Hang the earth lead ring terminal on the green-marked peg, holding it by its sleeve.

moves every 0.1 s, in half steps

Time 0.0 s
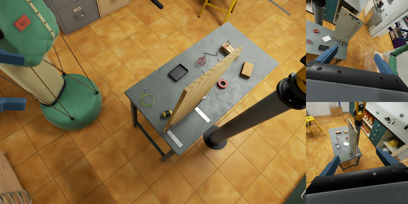C566 R447573296583552522540473412110e348645232 L489576450529551419423462449110e475650567

R497498503 L497498503
R502512510500498500500
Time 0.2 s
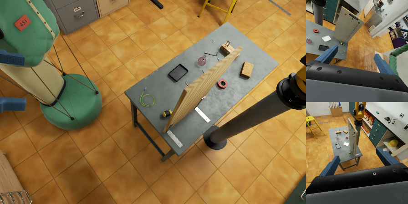C566 R447574296583552522540473412110e348645232 L489576450529552419423462449110e475650567

R512534520502494501500
R518558531502492504500
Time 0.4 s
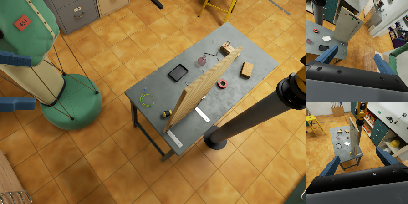C566 R449579299582552524543474413110e347647232 L488576450529552419423462449110e475650567

R524576539502490504500
R529586543503488505500
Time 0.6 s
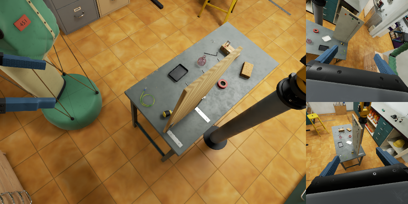C566 R452588303580554528546476415110e345650232 L489576450529552419423462449110e475650567

R529588546503488505500
R529590546502488504500
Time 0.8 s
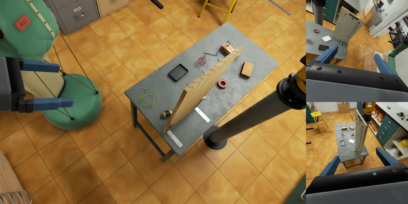C566 R456598308577555532551478417110e344654233 L489576450529552419423462449110e475650567

R529592546502488504500
R528590545503488505500
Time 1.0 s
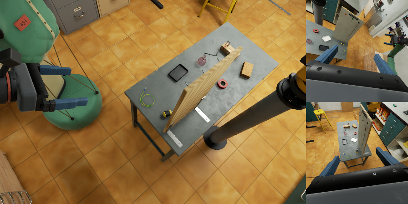C566 R459608312575556536555479419110e344659233 L489576450529552419423462449110e475650567

R528590545503488505500
R528590545502488507500
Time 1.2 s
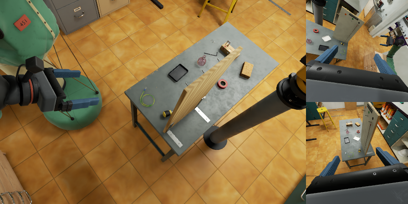C566 R462619317572557540559481421110e345663234 L489576450529552419423462449110e475650567

R529592546502488507500e537560516
R529590543502488504500
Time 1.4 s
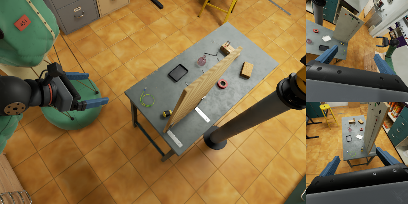C566 R466629322568559544563484424110e347669236 L489577450529552419423462449110e475650567

R529590543502488504500
R526590543500488506500
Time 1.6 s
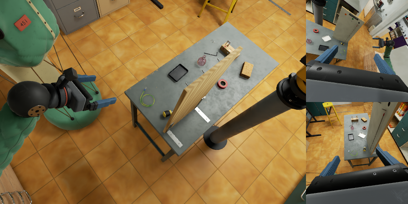C566 R469639327565559547567485427110e350675237 L489577450529552419423462449110e475650567

R526592543500488506500
R526590543500488506500
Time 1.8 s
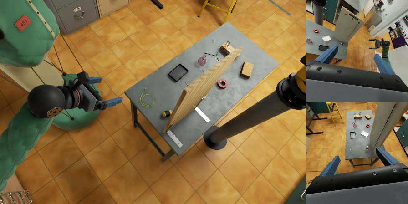C566 R472649331562561550570487430110e352681239 L489577450529552419423462449110e475650567

R529592543500488506485
R529592543500488506500
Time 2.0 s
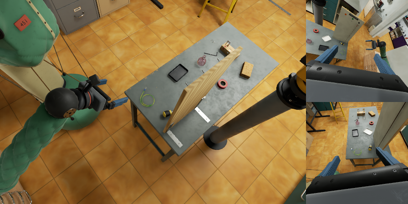C566 R476660336558562553574488433100e355687242 L489577450529552419423462449110e475650567

R527590542500488506470
R526592543500488506500
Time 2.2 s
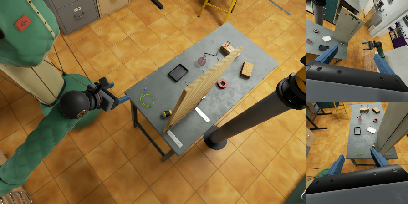C566 R479670340554563556577490437080e358692245 L489577450529552419423462449110e475650567

R525592542500488506486
R525594542500490506500
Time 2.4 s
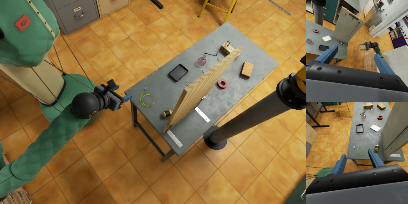C566 R482681345550564558580492440066e360698248 L489577450529552419423462449110e475650567

R526594540499490504485
R524590539499488504500
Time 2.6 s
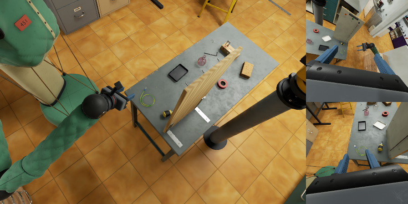C566 R485691350546565560583493444051e363704251 L489577450529552419423462449110e475650567

R523590538499488504485
R523592538499490504500
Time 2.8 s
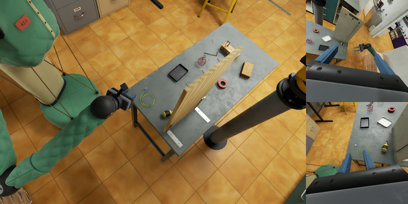C566 R488702354542566562585495448036e365709255 L489577450529552419423462449110e475650567

R523592538498490506486
R521590537498490506500
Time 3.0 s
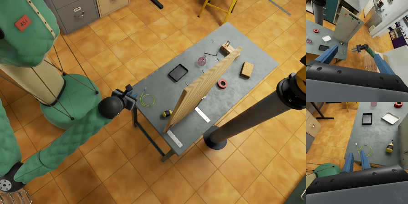C566 R491712358538567563587497451021e368714259 L489577451529552419423462449110e475650567

R520588535499490504500
R517582530499490504500
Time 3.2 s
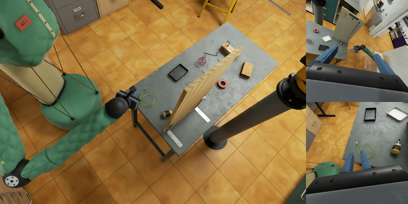C566 R493722362534568565589498455021e370718262 L489577451529552419423462449110e475650567

R512572526499492504500
R509558521500494503500
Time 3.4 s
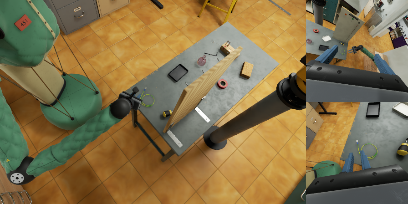C566 R494728364532569565590499457021e372721265 L489577451529551419423462449110e475650567

R505548515499494502500
R503528508499496502500
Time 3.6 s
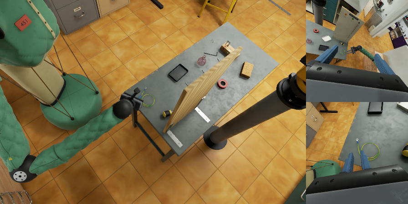C566 R495734366529569566591500459021e372723267 L489577451529551419423462449110e475650567

R500510503
hold
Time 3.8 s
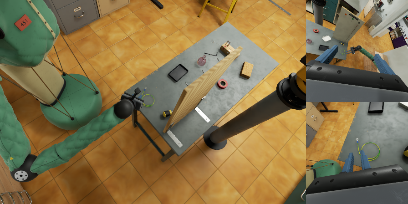C566 R495735367529569566591500460021e373724268 L489577451529551419423462449110e475650567

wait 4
R496496499
R496494499
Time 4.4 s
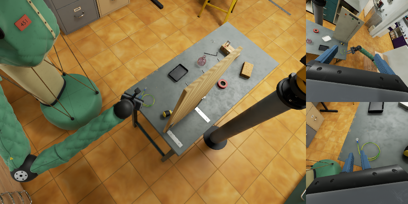C566 R495735367529570566591500460021e373723268 L489577451529551419423462449110e475650567

hold
hold
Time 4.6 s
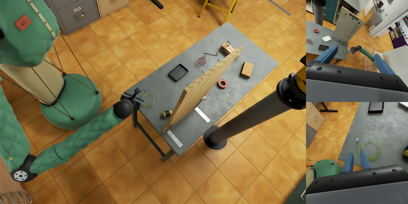C566 R495735366529570566591500460021e373723268 L489577451529551419423462449110e475650567

R500500503
R509510521e519520524
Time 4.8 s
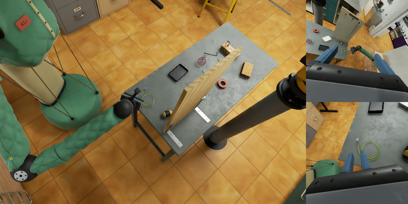C566 R495735367529570566591500460021e373723268 L489577451529551419423462449110e475650567

R520520541
R527528555
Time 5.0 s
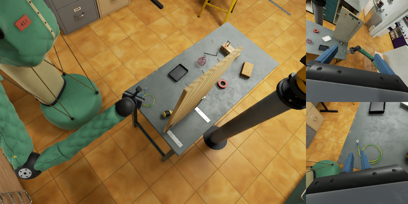C566 R497737371529569566592500460021e376727272 L489577451529551419423462449110e475650567

R529532559
R526534553
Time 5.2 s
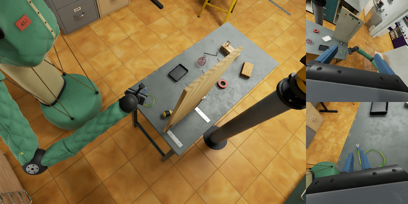C566 R501741378529570566592500460021e380730276 L489577451529551419423462449110e475650567

R521532544
R515528531
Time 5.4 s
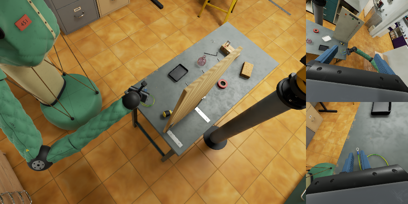C566 R503745383529570566591500460021e383732280 L489577451528551419423462449110e475650567

R509522521
R505512510
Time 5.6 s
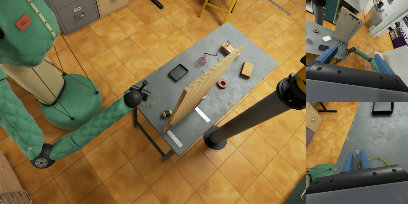C566 R505748385529570566591500460021e384733282 L489577451529551419423462449110e475650567

R500502503
hold
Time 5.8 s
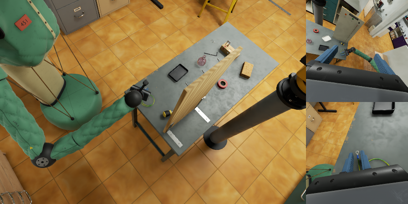C566 R505749386529570566591500460021e384734283 L489577451529551419423462449110e475650567

hold
R498502499500502500500
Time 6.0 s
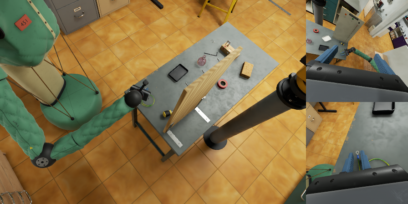C566 R505748386529570566591500460021e384734283 L489577451529551419423462449110e475650567

R498508499
R497508500
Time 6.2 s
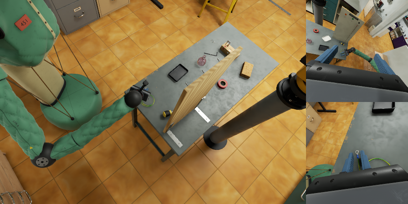C566 R505750386529570565591500459021e384734283 L489577451529551419423462449110e475650567

R498508499
R498506499
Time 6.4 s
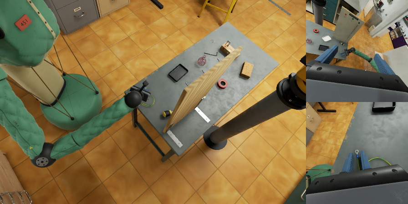C566 R505751386529570565591500459021e384734283 L489577451529551419423462449110e475650567

R498504499
hold
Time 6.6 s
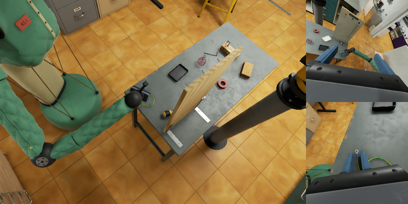C566 R505751386530570566591500459021e384735283 L489577451529551419423462449110e475650567

R497500500501500498479
hold
